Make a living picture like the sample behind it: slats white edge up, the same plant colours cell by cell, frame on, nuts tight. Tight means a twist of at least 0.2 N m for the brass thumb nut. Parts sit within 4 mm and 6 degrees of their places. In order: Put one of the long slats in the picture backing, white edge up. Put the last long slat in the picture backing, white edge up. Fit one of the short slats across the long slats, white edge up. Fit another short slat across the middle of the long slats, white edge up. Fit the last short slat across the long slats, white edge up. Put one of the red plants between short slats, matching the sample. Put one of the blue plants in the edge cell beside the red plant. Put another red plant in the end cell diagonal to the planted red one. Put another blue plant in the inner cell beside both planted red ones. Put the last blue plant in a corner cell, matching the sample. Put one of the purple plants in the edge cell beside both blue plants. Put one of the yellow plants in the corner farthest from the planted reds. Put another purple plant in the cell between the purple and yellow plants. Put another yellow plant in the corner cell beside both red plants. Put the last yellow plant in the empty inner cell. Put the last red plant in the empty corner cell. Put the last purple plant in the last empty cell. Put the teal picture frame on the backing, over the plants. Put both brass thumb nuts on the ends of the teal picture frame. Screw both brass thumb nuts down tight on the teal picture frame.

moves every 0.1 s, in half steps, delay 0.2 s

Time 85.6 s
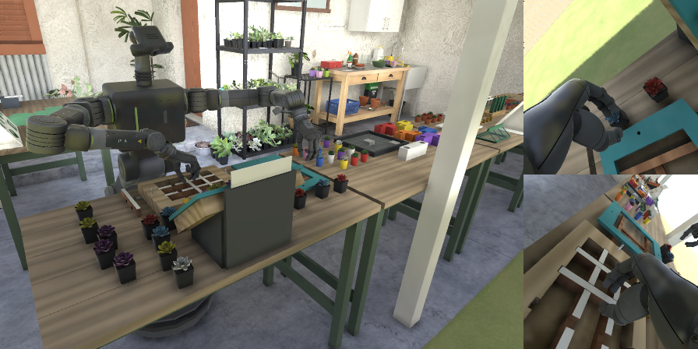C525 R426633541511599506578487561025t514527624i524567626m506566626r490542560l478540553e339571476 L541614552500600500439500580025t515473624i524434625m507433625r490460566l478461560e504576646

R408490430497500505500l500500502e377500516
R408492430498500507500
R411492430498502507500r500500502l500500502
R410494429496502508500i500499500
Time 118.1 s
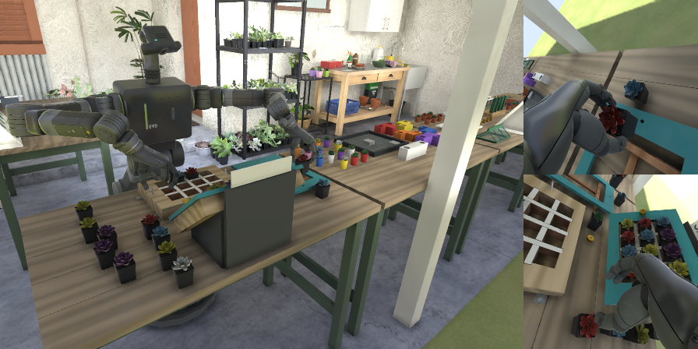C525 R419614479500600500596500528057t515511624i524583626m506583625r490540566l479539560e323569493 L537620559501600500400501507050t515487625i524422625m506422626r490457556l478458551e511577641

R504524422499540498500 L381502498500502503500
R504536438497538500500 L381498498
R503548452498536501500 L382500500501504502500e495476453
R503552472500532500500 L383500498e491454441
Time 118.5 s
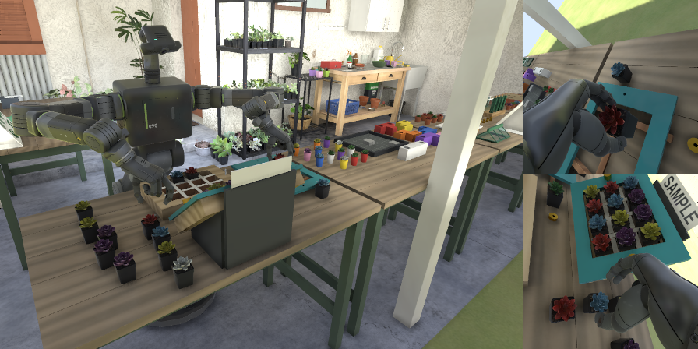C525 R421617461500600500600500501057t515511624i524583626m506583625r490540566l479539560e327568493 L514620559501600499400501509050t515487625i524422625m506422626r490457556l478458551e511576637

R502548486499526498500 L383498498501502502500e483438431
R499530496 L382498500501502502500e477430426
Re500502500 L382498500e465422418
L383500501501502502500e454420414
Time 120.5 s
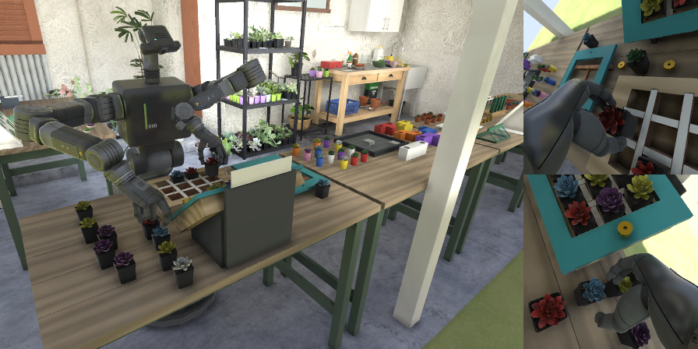C525 R421629453501600500597499477057t515511624i524583626m506583625r490540566l479539560e329571492 L450626558500600500401500514050t515487625i524422625m506422626r490457556l478458551e487544593

hold
R509512511t500497500i500503500m500504500 L501514502
R518530516498502501500 L501532502
R519546518t500497500i500503500m500503500 L500546503499498498500
R513548510 L500546503
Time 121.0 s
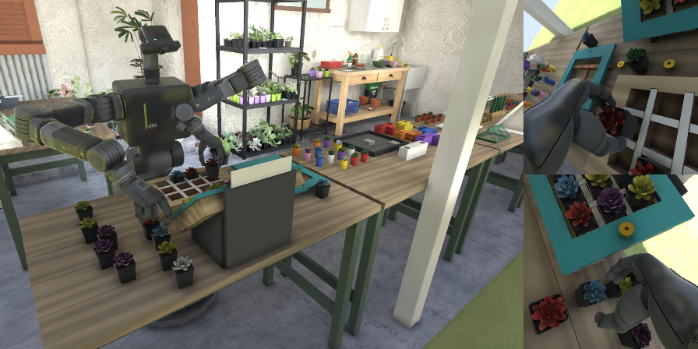C525 R422630454501600500597499477060t515510624i524584626m506585625r490540566l479539560e329571492 L450628558500600500401500514050t515487625i524422625m506422626r490457556l478458551e487545593

R505544506 L500540503
R501534504500500500500 L500530503
R500518503 L500518503
R500504503
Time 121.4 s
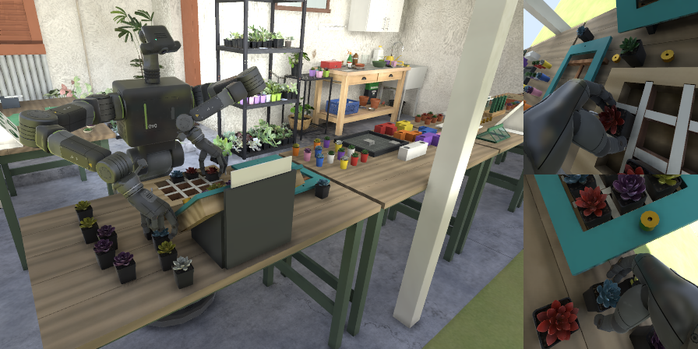C525 R425640456500600500597500476063t515508624i524586626m506586625r490540566l479539560e332574492 L450637558501600500401501513050t515487625i524422625m506422626r490457556l478458551e486551588

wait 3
Rt500506500i500496500m500495500 Lt500494499i499503500m500503499
L500500503500502500500t501500500i500500501m500501500
Rt500506500i500496500m500495500 Lt500501500i500499500m500499500
Rt500505500i500495500m500495500 L500496503t500501500i500498500m500498500
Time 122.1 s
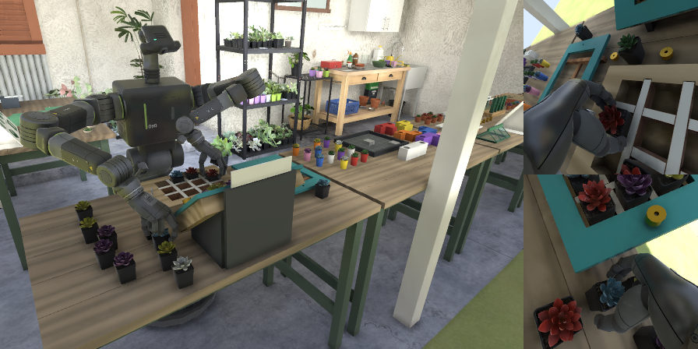C525 R425642456500600500597500476062t515509624i524586626m506585625r490540566l479539560e332576492 L450639558500600500401500513051t515488625i524422625m506422626r490457556l478458551e486553587

Rt500499500m500499500 L500476503t500502500i500498499m500497500
Rt501500500i500500499 L502452503t500502500i500498500
Rt501505500i500499500m500498500l500500499 L510424503498498501500i500498500e506448539
Rt501511499i499497500m500496499r500500497l500500497 L524414501t500499500m500498500r500502504l501502502
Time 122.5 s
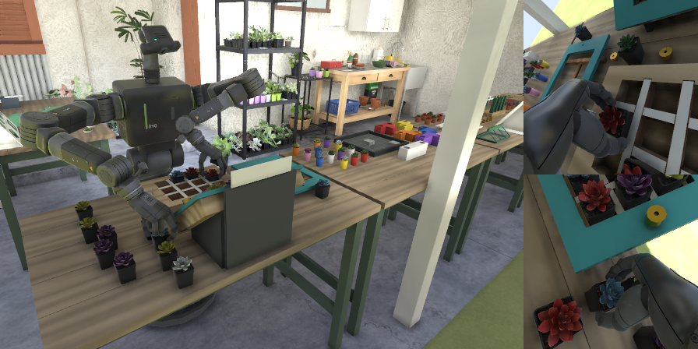C525 R425642456500600500597500476053t515512624i524581626m506581625r490540566l479539560e332576492 L450638558500600500401500514055t515490624i524419625m506420626r490457556l478458551e486552588

Rt500513499i499495500m500494499 L559430497500498500500r500501503l501503503
Rt500511499r500500497 L592462493r500502507l500501504
Rt500511499i500493499m500493499r500500497l501501498 L613488491500498500500r500501504l500501503
R501494502l501501498 L618496490500498500500
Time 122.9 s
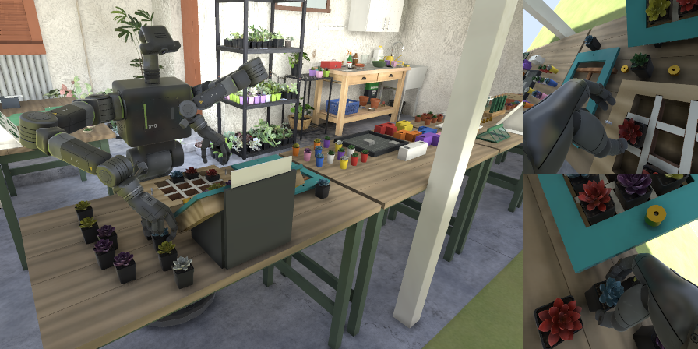C525 R424641456500600500597500476051t515515624i524581626m506581625r490540563l479539557e332576492 L457622557500600500401500513057t515490624i524418625m506417626r490458559l479461553e493543603

R496478498r500500497l501501498e498486501 L615498490499498498500r500500502l501500502e536514571
R487456493t500512499i499495500r500500497l500500498 L613498491499496498500l501500502
R475428484500498500500 L613496491r500500502
R465410482r500501497l500500498 L615498490r500500502l500500502
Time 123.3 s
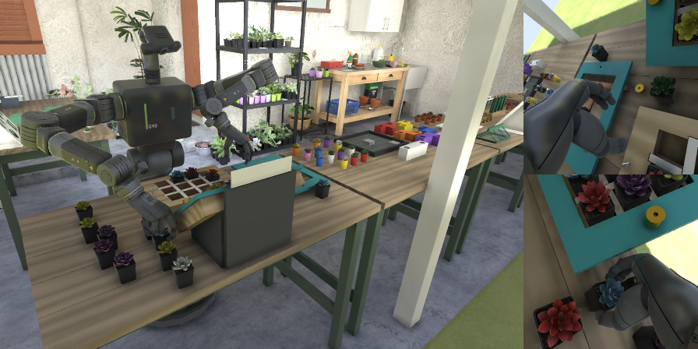C525 R424641456500600500597500476050t515514624i524580625m506580625r490540561l479540555e332575492 L478621555500600500401500512057t515490624i524418625m506417626r490459563l478461556e500545615

R467406503500496500500 L615498490499498498500
R477418539e465464510 L615498490r500501501l500500502e511514530
R496446578500496500500r499501499l500501499e468466511 L615498490499498498500e509512524
R511474601e479474509 L613496491499498498500e508516517
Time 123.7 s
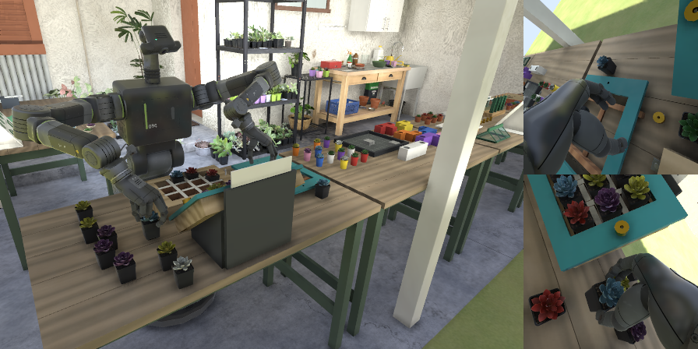C525 R419625453500600500597500478050t515515624i524580626m506580625r490541557l479540552e326570493 L501621553500600500400500510057t515490624i524418625m506417626r490459565l479461559e505550626

R523496615e491482505 L612498490e508520507
R524498614500498500500r500501499l500501499e500482503 L614500489499498498500e505516496
R526498615500496500500e507480502 L615498487499498498500e503514488
R524498614e516480500 L614498489
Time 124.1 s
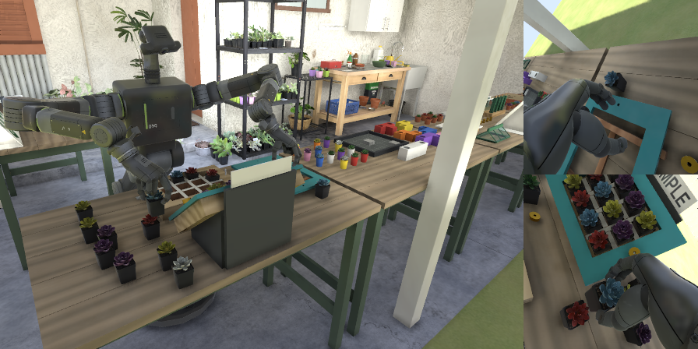C525 R421618474500600499598500479050t515515624i524580626m506580625r490542557l478541552e321563495 L527621550500600500400500509057t515490624i524418625m506417626r490460566l479461560e507553630

R524498617e524482498 L611504488499498498500
R523498615503498500500e532480498 L604514489
R524498614503496500500e539478497 L577528490499498498500
R524498614e552480497 L545538492499498498500
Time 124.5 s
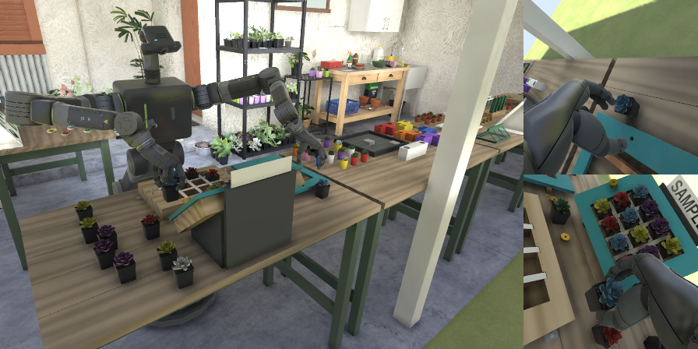C525 R425618494500600499598500481050t515515624i524580626m506580625r490542556l478542551e323560495 L548622548500600500400500507057t515490624i524418625m506417626r490460566l479461560e507556627

R523500615500498500500e560480498 L517532496
R521498613500498500500e567480500
R523498615502496499500e579478506
R521498613
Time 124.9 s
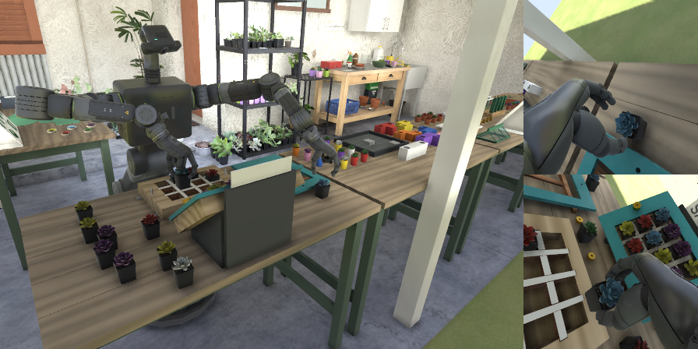C525 R430618517500600499599500483050t515515624i524580626m506580625r490542556l478542551e333556495 L560628547500600500400500506057t516490624i524418625m506417626r490460566l479461560e507561621

R522504611
R520516605500498500500
R513534571500496500500
R506544536
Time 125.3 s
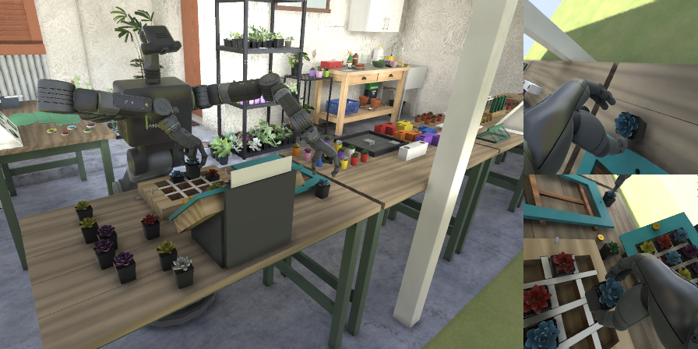C525 R435619540500600500599500485050t515515624i524580626m506580625r490542556l478542551e349552496 L560628547500600500400500506057t516490624i524418625m506417626r490460566l479461560e507561621

R497534510
hold
hold
hold
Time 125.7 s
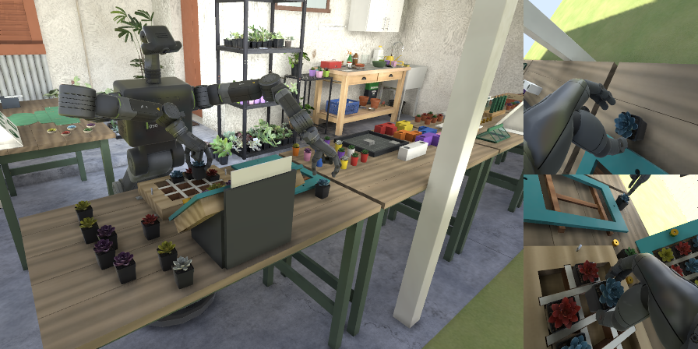C525 R437626549500600500599500486050t515515624i524580626m506580625r490542556l478542551e360556497 L560629547500600500400500506057t515490624i524418625m506417626r490460566l479461560e507561621

hold
Rt502512499r500501500
hold
R495498497e496494501 L494496499
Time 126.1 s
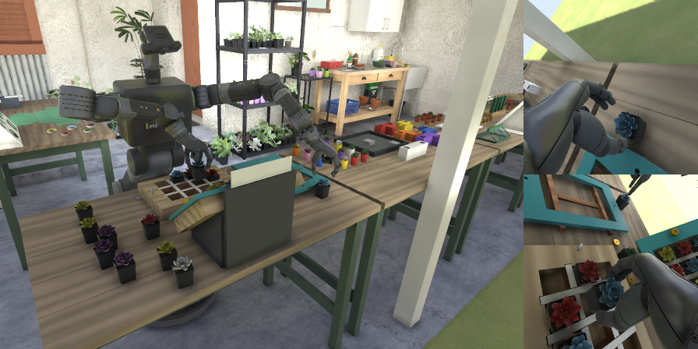C525 R437626549500600500599500486050t515515624i524580626m506580625r490543556l478542551e360556497 L560629547500600500400500506057t515490624i524418625m506417626r490460566l479461560e507561621

hold
hold
L497496500
hold
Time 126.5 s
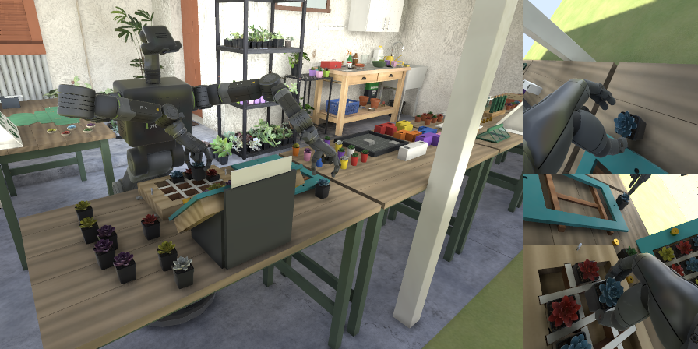C525 R437626549500600500599500487050t516515625i524580626m506580625r490543556l478542551e360555497 L560629547500600500400500506057t516490624i524418625m506417626r490460566l479461560e507561621

Rt500512498i498494499
R497508500 L497506500500498500500t500503500i500496500m501497500
R497524500 L497522500
R497540500 L496538498500498500500
R499548498 L496546498m500499500e505536491
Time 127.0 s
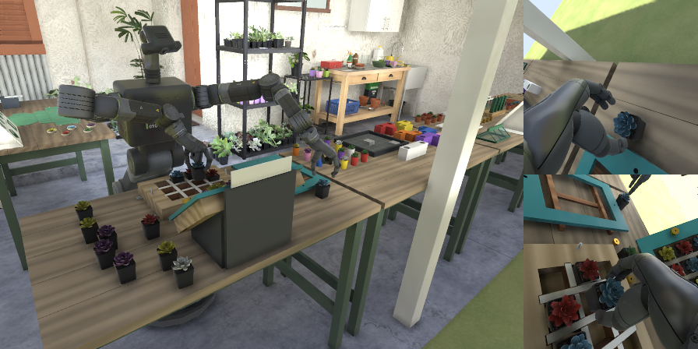C525 R437629549500600500599500487050t515515624i523580625m506580625r490543556l478542551e360557497 L560631547500600500400500505061t515491624i524415625m506415626r490460566l479461560e507562621

R497546500 L497546500e505538496
R498536501 L498536501
R497522502t499512499m501494499 L498522501
R496510501
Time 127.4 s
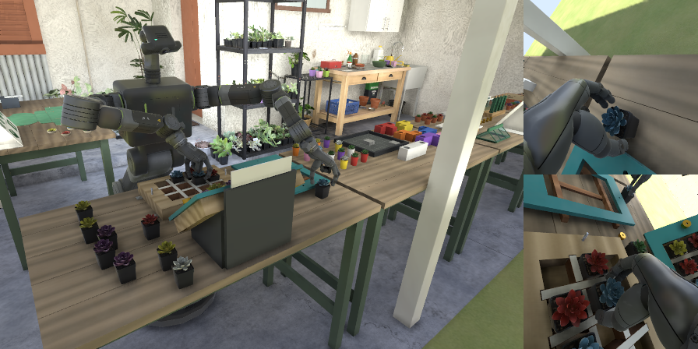C525 R437637549500600500599500487050t515515624i523580625m506580625r490543556l478542551e362563496 L560639546500600500400500505063t515492624i524414625m507414625r490460566l479461560e508567620

hold
hold
hold
R499500498500502500500t500509499i499496500m501495499 Lt500497500i500503500m500503500
Rt500503500i500499500m500498500 Lt500495500i500505500m500505500
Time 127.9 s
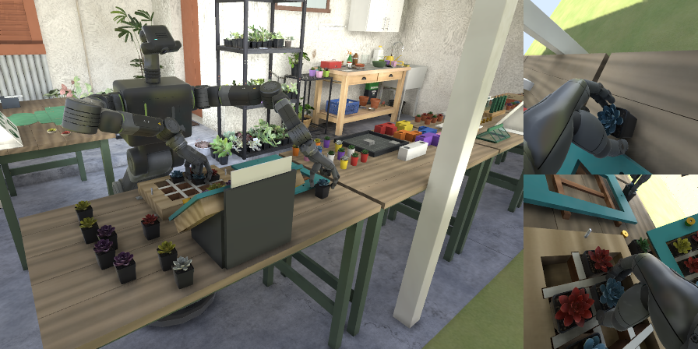C525 R437639549500600500599500487051t514514624i523580625m506580625r490543556l478542551e363565495 L560641546500600500400500505063t515492624i524414625m507414625r490460566l479461560e508569620

Rt500499500i500501500m500501500 Lm500505500
R498496501t500499500i500501500 Lt499496500i500505500m500505500
R498478501t500498500i500502500m500502500 Lt499496500i500505500m500505500
R497452500500502500500i500502500m500502500e491458505 Lt500501500i500505500m500501500
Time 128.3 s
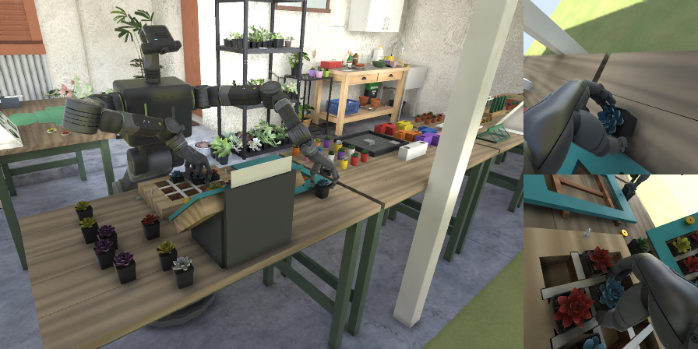C525 R437639549500600500599500486053t514513625i524581625m506581625r490543556l478542551e363565495 L560641546500600500400500505054t515488624i524419625m506419626r490460566l479461560e508569620

R496422498500510500500m500502500e487436510 Lt500498500i499501500m500501500
R494408489500518500500t500499500m500501500r500499502l500499501e480434513 Lt501492500i499501500m500503499r500500499l500500499
R489422460500528500500t501499500r500498506l501498505e461448506 Lt501487499i499503500m500505499r500500497l501500497
R481450425500536500500r500499504l500498503 Li500505500
